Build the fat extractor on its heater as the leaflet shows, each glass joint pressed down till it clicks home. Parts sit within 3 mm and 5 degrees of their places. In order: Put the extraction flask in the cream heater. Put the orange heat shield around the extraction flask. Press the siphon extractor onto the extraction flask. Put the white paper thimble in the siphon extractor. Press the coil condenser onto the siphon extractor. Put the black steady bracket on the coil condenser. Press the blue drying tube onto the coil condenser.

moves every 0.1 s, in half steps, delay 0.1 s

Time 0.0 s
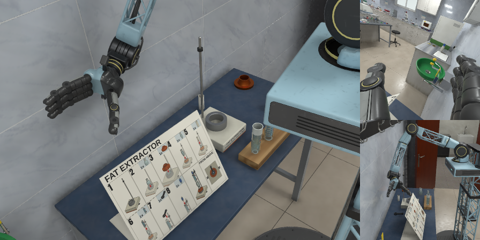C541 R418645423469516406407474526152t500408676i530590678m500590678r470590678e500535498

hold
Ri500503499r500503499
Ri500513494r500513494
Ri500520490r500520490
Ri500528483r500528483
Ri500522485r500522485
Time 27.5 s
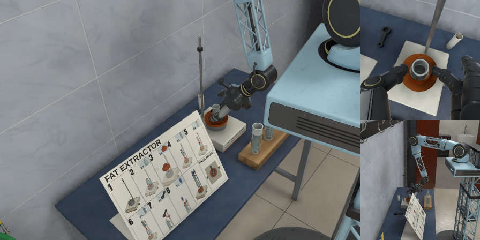C541 R516731524443578527543500590049t500462675i530599675m500535678r470599675e535566530

Rt500499500
Rt500495500i500502499m500504500r500502499
R501496498t500491501i500513492m500510500r500513492
R506480496t500488501i500519488m500512500r500519488
R513462493500498500500t500493500i500518488m500508500r500518488
R520456488500494500500i500511491r500511491
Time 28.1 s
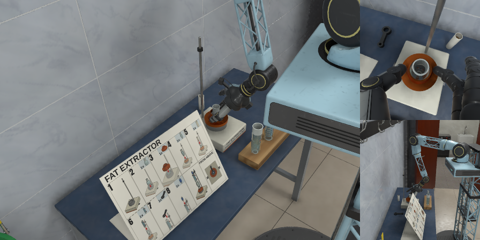C541 R517729524443578527543500590064t500455676i530609669m500543678r470609669e535564530

R527456478500488500500i500507494r500507494
R540456466500480500500i500505496r500505496e522462505
R550454456498472499500i500505496r500505496e529460506
R553456453498468499500i500505496r500505496e527462505
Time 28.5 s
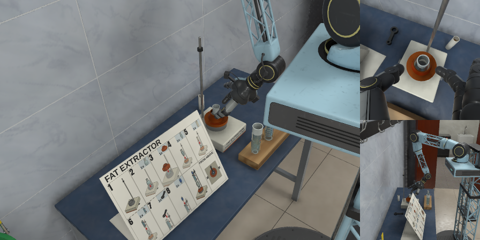C541 R522720519441578522535499594071t500452676i530619662m500546678r470619662e537556529

R553458453496468498500i500503497r500503497e518464500
R552462451497466496500e514468498
R555466450499466497500i500503497r500503497
R557472451499466497500i500504496r500504496
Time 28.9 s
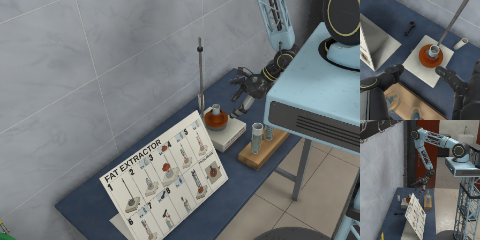C541 R533711509439579508512499599071t500452676i530622660m500546678r470622660e541548530

R558474449497466496500
R556478448496468498500
R556484448498470499500i500503497r500503497
R554490451499474497500
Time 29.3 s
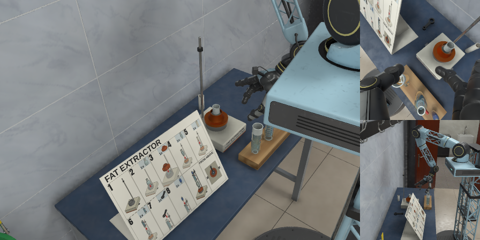C541 R545705498441580494489500599071t500452676i530622660m500546678r470622660e544546530

R548494455499478497500
R532502465498484499500
R518510478498490499500i500503497r500503497
R502522487
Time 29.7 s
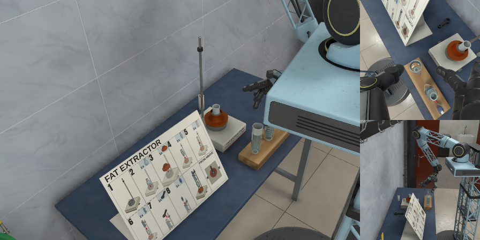C541 R555704488443581485474500596071t500452676i530621661m500546678r470621661e545548531

R493528492
R491520495i500503497r500503497
hold
R500502500i500503497r500503497
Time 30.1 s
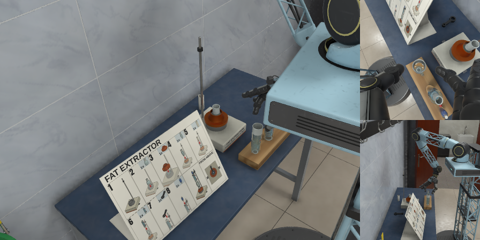C541 R555708486444581483472500596071t500452676i530620662m500546678r470620662e545553532

Ri500503497r500503497
R498502499t500502500i500506494m500498500r500506494
R495512497t500505500m500495500
R491526495500498500500t500509500m500491500
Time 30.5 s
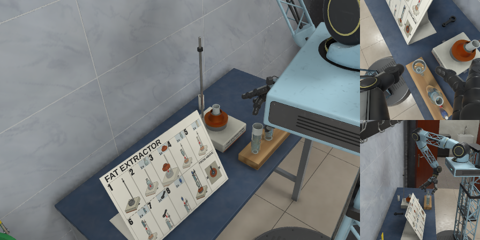C541 R554709486444581483472500596071t500452676i530618663m500546678r470618663e545553532

R488536496t500511500m500489500
R488536496t500512500m500488500
R491532495t500512500m500488500
R496524498t500512500m500488500
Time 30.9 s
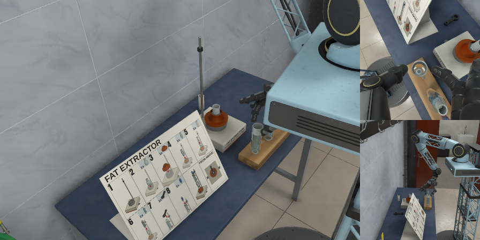C541 R552715485444581482471501596050t500462676i530619662m500535678r470619662e543560532

R501514498t500511500m500495500
Rt500501500m500499500
Rt500508497i500504496m500484494r500504496
Rt500517493i500501499m500467486r500501499
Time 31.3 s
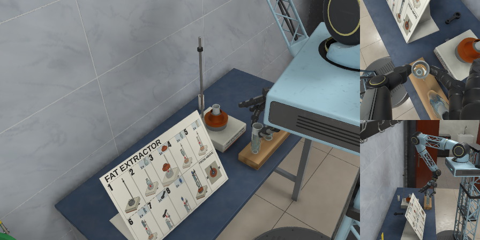C541 R552718485444581482471500596034t500471676i530619662m500529679r470619662e543563533

Rt500526489i500497503m500458479r500497503
Ri500495504m500460481r500495504
Rt500526489i500494504r500494504
Rt500526490i500494504r500494504
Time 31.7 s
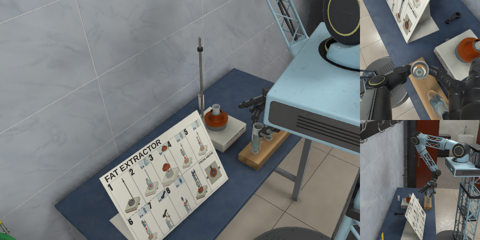C541 R552719485444581483471500596030t500471675i530615665m500525677r470615665e543563533

Ri500495503r500495503
R500500500i500494504r500494504
Ri500493504r500493504
R500498500
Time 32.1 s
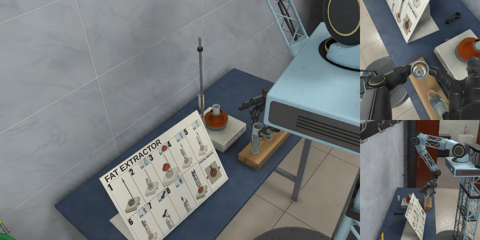C541 R552719485444581483471500596030t500472675i530607671m500525677r470607671e543563533

R500488500
R500476500i500496502r500496502
R500464500
R501458498i500496502r500496502
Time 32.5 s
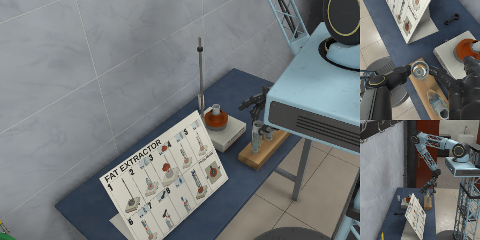C541 R552716485444581483471500596030t500472675i530602673m500525677r470602673e543561532

R500458500
R498466499
R498480499i500497501r500498501
hold
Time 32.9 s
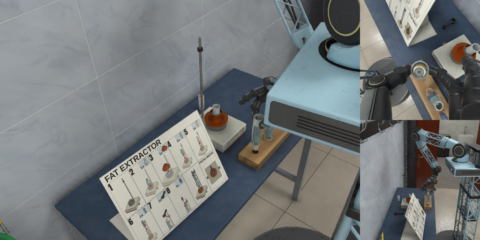C541 R552708485444581483471500596030t500472675i530598675m500525677r470598675e543552531

hold
Ri500498501r500498500
R499498502
R499488506
R497476514r500499500
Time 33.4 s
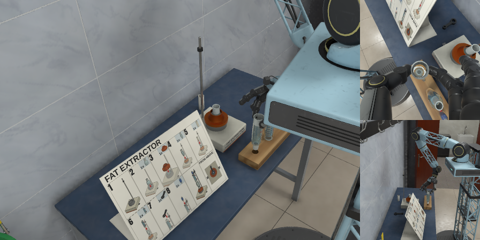C541 R552707485444581483471500596030t500472675i530595676m500525677r470596676e543551531

R493464530
R488460545
R481456555500498500500
R477456558
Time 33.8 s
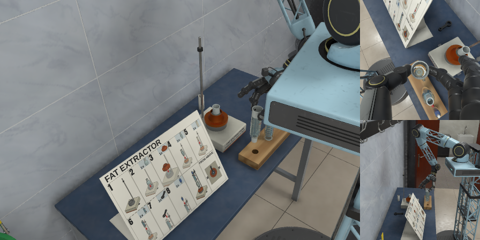C541 R550701491444581483471500596030t500472675i530594677m500525677r470594676e542542528

R474458554e482442470
R473460552
R470462550502498501500
R465464550
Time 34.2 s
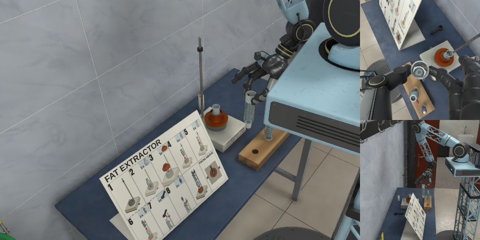C541 R546693501444581482470501595030t500472675i530594677m500525677r470594676e539529522

R461466550
R456468547501498498500
R456472542
R457476536
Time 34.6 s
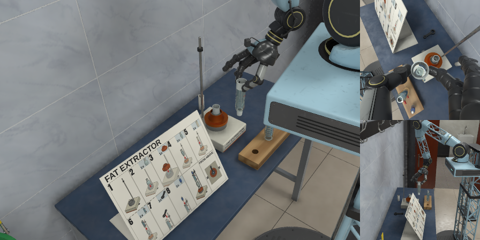C541 R537685513445581482469500595030t500472675i530594677m500525677r470594676e536520516

R456478533e478482477
R451480533
R446484531502498501500
R443486527
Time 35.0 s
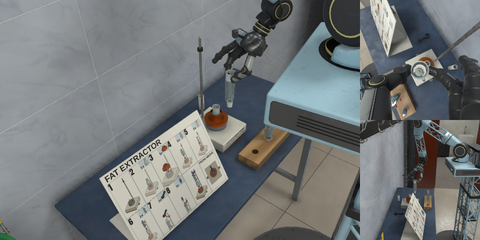C541 R528680520445582482468500595030t500472675i530594677m500525677r470594676e531515511

R452490523
R462496517
R478510509
R489522503
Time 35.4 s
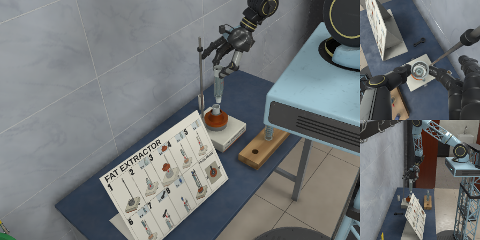C541 R518678525445582481467500594030t500472675i530594677m500525677r470594676e528514507

R497518501
hold
hold
hold
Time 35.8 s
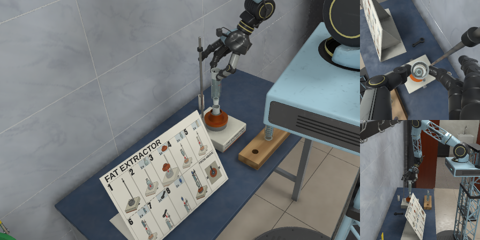C541 R516682526445582481467500594030t500472675i530594677m500525677r470594676e527516509

R502506496
R502514492
R502518492e491518504
R499518497
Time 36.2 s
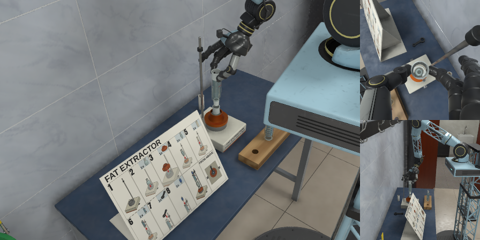C541 R516683525445582481467499594030t500472675i530594677m500525677r470594676e527517509

R500518500
R502516501
R504510502497498501500
hold
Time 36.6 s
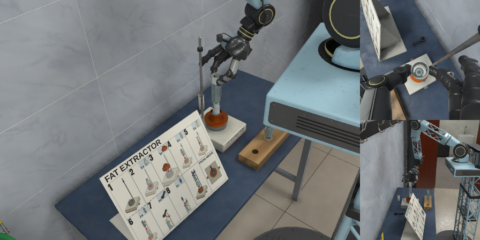C541 R516687524445582481467499594030t500472675i530594677m500525677r470594676e526521511

R500500500500500500500
hold
hold
R500510500
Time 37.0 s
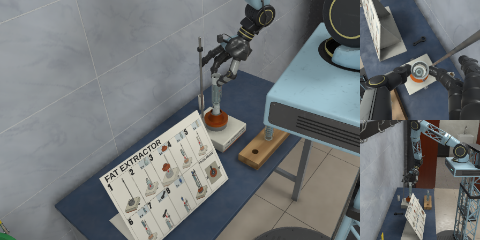C541 R516687524445581481467500594030t500472675i530594677m500525677r470594676e526522511

R500522500
R500526500
R500524500
R500522500
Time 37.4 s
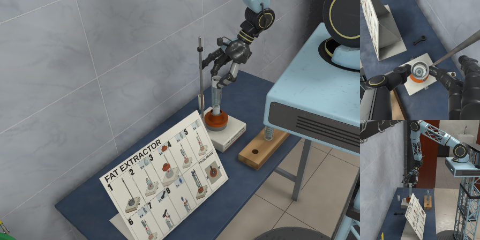C541 R516690524445581480467500594030t500472675i530594677m500525677r470594676e526525513

R501526498
R498526499
hold
hold
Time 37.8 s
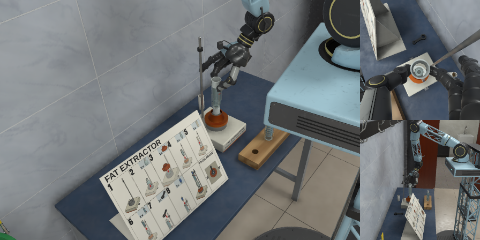C541 R516694525445581481467500594030t500472675i530594677m500525677r470594676e526528515

hold
R501504498
hold
hold
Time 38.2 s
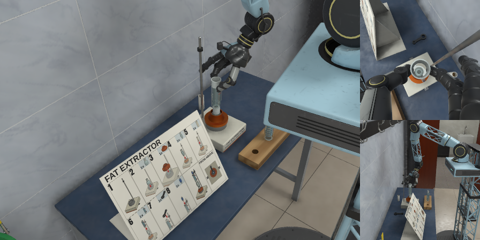C541 R516694525445581481467500594029t500473675i530594677m500525677r470594676e526529515

R501494498
R501484498
R501484498
hold
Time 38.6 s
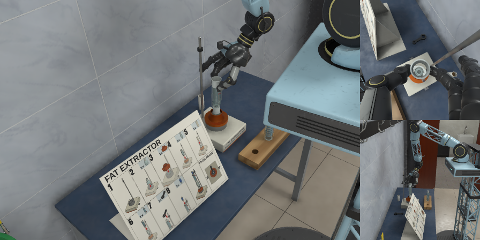C541 R516694525445581481467500594030t500472675i530594677m500525677r470594676e526527514

hold
hold
R500502500498494499500
R502506501498490499500
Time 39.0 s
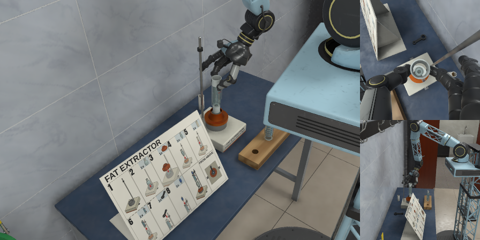C541 R516692524445581481467500594030t500472675i530594677m500525677r470594676e526526514

R502510501500490500500
R502510501500492500500
R500504500
hold
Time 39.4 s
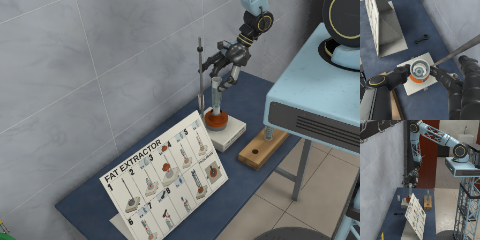C541 R517694525446581477461500592030t500472675i530594677m500525677r470594676e525529515

hold
R501502498
Rt500519493m500469487
R501500498t500507498m500489497
R500498500t500499500m500500501
R500498500m500501500
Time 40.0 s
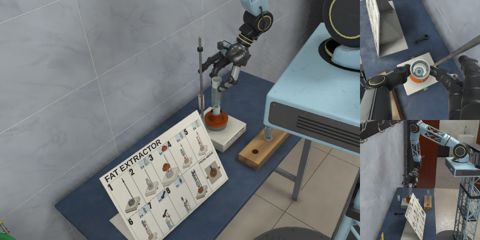C541 R517694524447581477460500592031t500471675i530594677m500526677r470594676e525529515

Rt500499500
Rm500500499
Rt500497500i500502499m500502500r500502499
Rt500493500i500511494m500507500r500511495
R500496500t500489500i500517491m500512500r500516491e495500497
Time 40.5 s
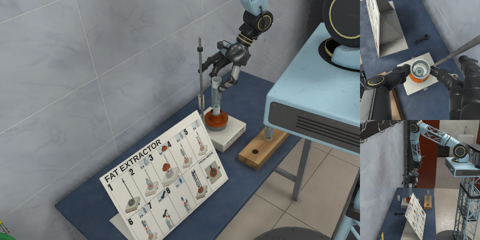C541 R517694525447581477460500592037t500468676i530595676m500529678r470595675e525528514

R504478502t500490500i500520488r500521488e497486492
R511460505i500516489m500506500r500519487e505466487
R518454514501504498500i500513490r500514490e514460487
R522462523501508498500i500509492e516468490
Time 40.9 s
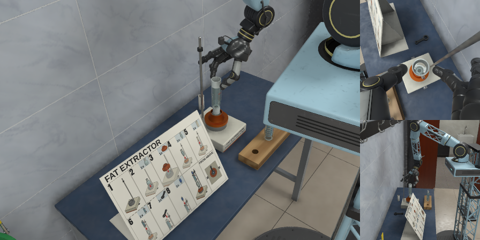C541 R518688525447581477461500592058t500459676i530616664m500540678r470618662e525525513

R526474536501512498500i500506495r500504497e517480498
R528482546502514496500
R528490550500514496500r500501499
R523498548500514496500
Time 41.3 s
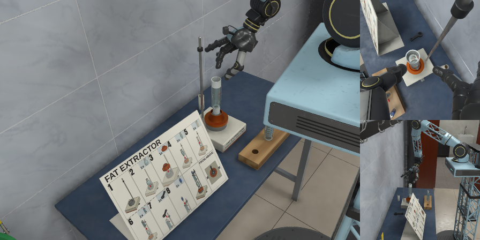C541 R523683534447583483469500595059t500458675i530624657m500540678r470623658e529520512

R517504545502514496500
R512510542502514496500
R506516541502514496500
R499524545502516496500
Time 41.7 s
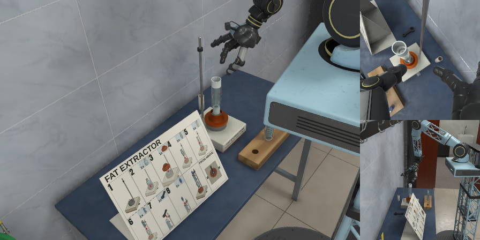C541 R527685543447584488479500598059t500458675i530624657m500540678r470623658e531521514

R494530542502518496500r500502498e488528510
R489536539503518495500
R482542536503520495500
R476550533501522494500
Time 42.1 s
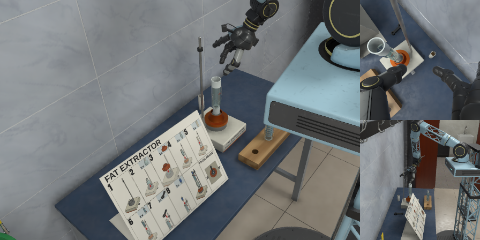C541 R525691552449586495491500600059t500458675i530624657m500540678r470623659e530527516

R471558530501524494500
R465564529502526492500
R459568528502528492500
R454570524502528492500
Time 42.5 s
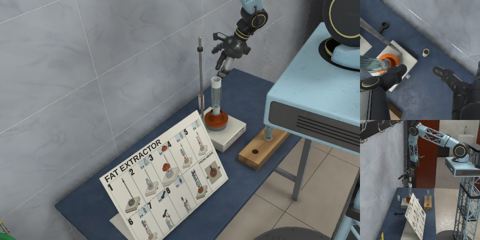C541 R520702558453588502506501600059t500458675i530624657m500540678r470623659e526536518

R453572521501526494500e460558495
R451572517501526494500
R450576515501524494500
R454574515501520494500
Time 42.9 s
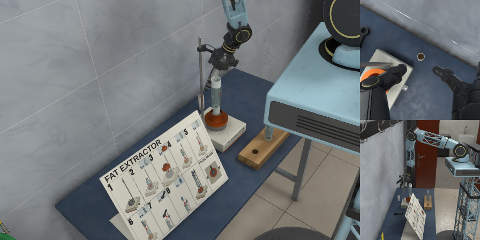C541 R509719563459591511528501596059t500458675i530624657m500540678r470623659e519548518

R466562509500512496500
R479546505
R490524502
hold
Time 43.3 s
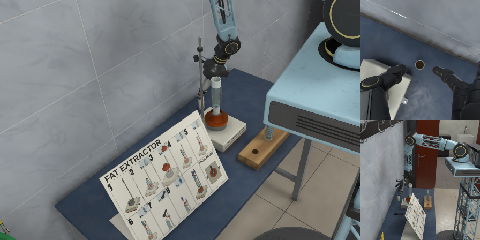C541 R503732566462592513534501594059t500458675i530624657m500540678r470623659e515559518

hold
hold
R496518503t500501500m500499500r500502498
R491536504t500505500m500496500
